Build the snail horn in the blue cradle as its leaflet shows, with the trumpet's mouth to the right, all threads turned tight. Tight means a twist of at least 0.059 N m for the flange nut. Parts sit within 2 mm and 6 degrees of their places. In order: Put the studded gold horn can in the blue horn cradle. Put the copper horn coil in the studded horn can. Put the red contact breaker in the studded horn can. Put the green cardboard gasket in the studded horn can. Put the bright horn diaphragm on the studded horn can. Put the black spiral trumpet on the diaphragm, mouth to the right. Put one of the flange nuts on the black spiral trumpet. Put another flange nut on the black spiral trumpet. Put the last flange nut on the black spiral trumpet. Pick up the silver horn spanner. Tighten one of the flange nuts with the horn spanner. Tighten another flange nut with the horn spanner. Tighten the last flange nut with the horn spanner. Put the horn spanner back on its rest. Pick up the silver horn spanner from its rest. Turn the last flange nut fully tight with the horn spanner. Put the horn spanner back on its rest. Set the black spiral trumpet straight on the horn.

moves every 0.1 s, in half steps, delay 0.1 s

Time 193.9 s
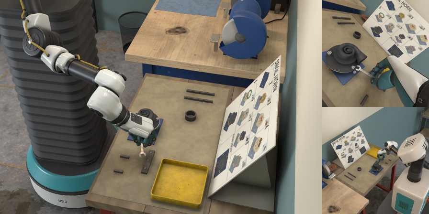C541 R483738481501600505600498507003t515536625i524554626m506555625r490543556l478542551e404676532

hold
hold
R499496504500498500500
R498498506502496501500
R496498509
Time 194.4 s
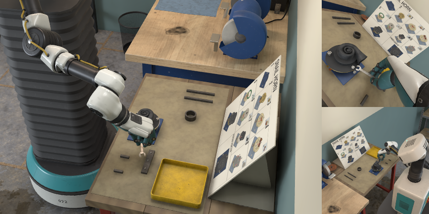C541 R483738481501600505600498507003t515536625i524554626m506555625r490543556l478542551e404676532

R495500513
R493498517
R489498517500504500500
R478496513499528502500
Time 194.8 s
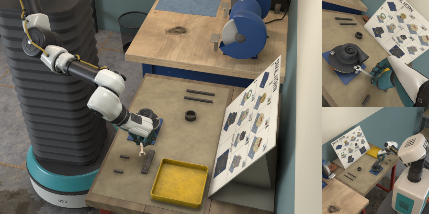C541 R482738483501600506600499509003t515536625i524554626m506555625r490543556l478542551e403676532

R465496507499554502500
R459496505500570500500
R459496511501572498500t501511496m500496498
R464496515501572498500
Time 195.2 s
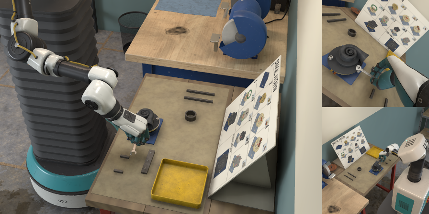C541 R476739484501600505597500475003t515536625i524554626m506554625r490543556l478542551e384681532

R467496519501570498500
R469496524500574500500
R468498530500580500500
R469498539500588500500
